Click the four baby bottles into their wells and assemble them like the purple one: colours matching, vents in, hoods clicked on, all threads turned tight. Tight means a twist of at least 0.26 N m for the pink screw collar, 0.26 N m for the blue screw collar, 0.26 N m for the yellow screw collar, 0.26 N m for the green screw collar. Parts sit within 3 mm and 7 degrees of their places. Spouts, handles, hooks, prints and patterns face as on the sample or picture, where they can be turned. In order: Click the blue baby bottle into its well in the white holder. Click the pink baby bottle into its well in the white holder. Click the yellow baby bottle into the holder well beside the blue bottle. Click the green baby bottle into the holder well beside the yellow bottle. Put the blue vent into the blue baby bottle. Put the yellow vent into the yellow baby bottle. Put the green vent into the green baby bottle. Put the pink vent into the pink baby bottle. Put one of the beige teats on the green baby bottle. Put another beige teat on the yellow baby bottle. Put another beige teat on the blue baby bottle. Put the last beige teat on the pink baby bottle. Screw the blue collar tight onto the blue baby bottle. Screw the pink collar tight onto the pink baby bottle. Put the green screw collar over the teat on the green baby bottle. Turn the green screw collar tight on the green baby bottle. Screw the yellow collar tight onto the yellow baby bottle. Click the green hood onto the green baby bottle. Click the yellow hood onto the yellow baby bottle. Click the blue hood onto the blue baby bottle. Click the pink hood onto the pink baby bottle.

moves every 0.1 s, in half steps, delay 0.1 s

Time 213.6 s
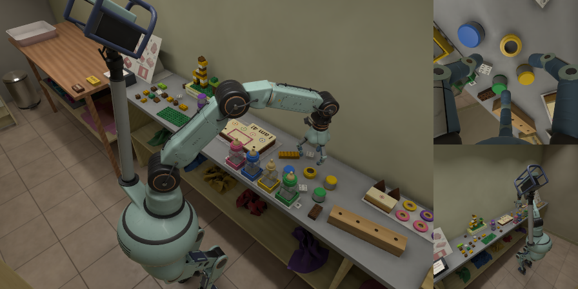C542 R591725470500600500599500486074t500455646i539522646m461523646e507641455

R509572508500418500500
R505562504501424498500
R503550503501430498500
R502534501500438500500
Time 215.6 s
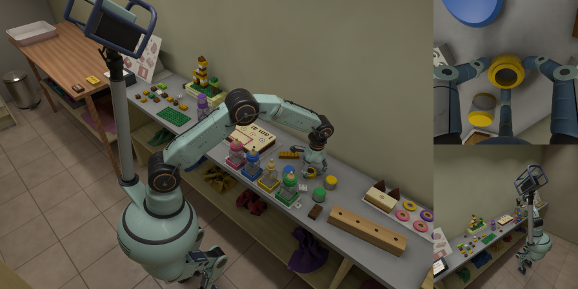C542 R593751472500600500572500570054t500467646i532518646m470518646e516651458

Rt500505500i497498500m503498500
Rt500502500i498499500m502498500
Rt500505498i493496498m507495498
Rt500510496i487492496m513492495
R500498500t500511496i486492496m514491495
R500486500500492500500i487492496
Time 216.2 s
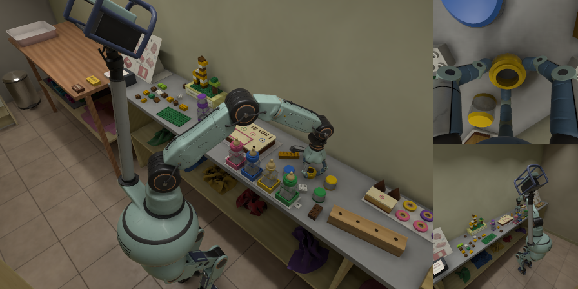C542 R593751472500600500572500570049t500470646i530517646m472517646e516651458

R500470500500482500500
R496450499500462500500
R490432497500444500500
R478418495500428500500
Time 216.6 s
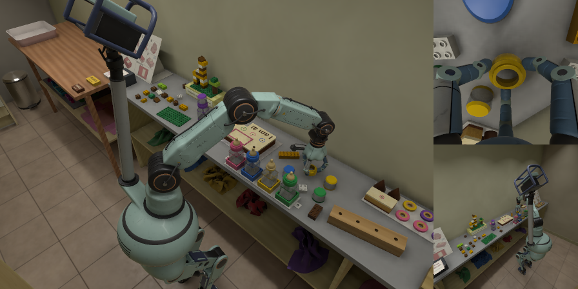C542 R593745472500600500560500580048t500470646i529517646m472516646e514649458

R467414490500416500500
R455416485500408500500
R443424483499406502500
R433432480499402502500
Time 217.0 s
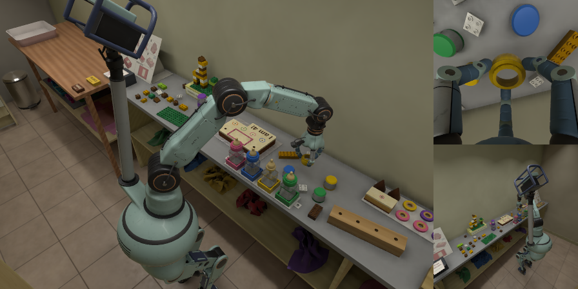C542 R587729470500600500512500599048t500470646i529517646m472516646e504638456

R427444477500402503500
R420450474500402503500
R417458474499406502500
R417460474500412500500
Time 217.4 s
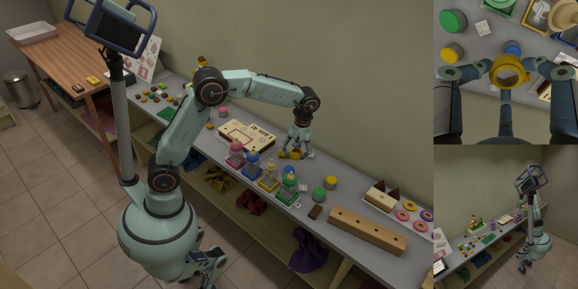C542 R572715465500600500442500581048t500470646i529517646m472516646e488626453

R417462474502420501500
R426474476499434502500
R440488481499448502500
R461502488499472502500
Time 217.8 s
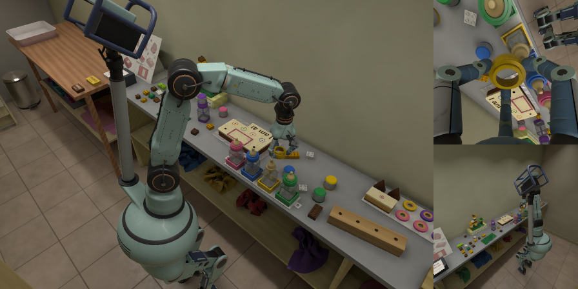C542 R552706459500600500403500525048t500470646i529517646m472516646e469618450

R477512493
R491512498500498503500m514493496
hold
hold
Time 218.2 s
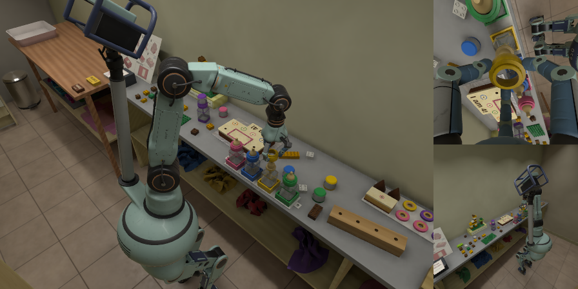C542 R546708457500600500401500513048t500470646i529517646m472517646e464616449

hold
R502512501t500511496i486492495m515492494
R504528501t500512496i485491495m516491494
R504544501
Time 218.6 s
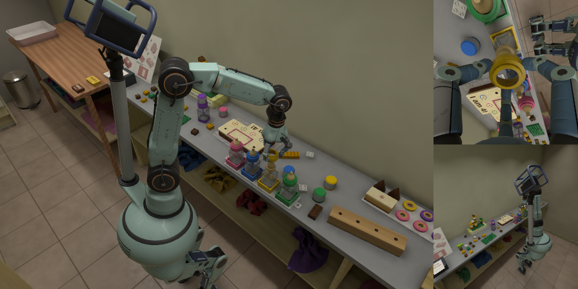C542 R546709457499600500401499513048t500470646i529517646m472517646e465616449

R502554501i484491494
R500550500
R500542500
R500532500
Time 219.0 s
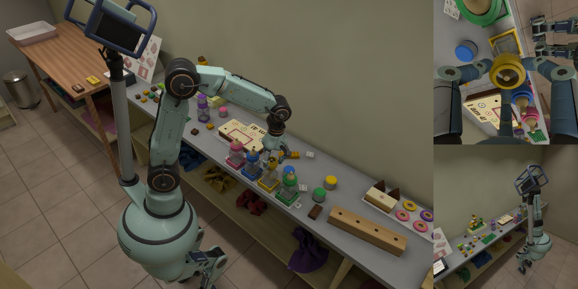C542 R547719458499600500401499513048t500470646i529517646m472517646e470618450

R500522500498504499500
R500512500498520499500
R500504500500540500500
R500504500500570500500
